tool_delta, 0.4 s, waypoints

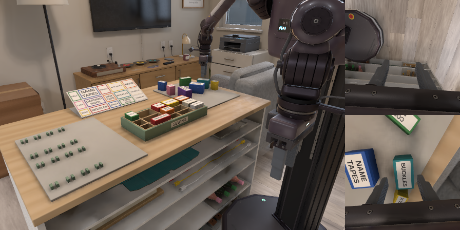R 192 371 1435, 0 100 0, 33 0 94, 57. L 229 299 402, 0 100 0, -72 0 -69, 51. Base. Camera 467, 0 41 91, 100 0 0

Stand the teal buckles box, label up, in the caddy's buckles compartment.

R500503536500500501500 L500500500 B500500500
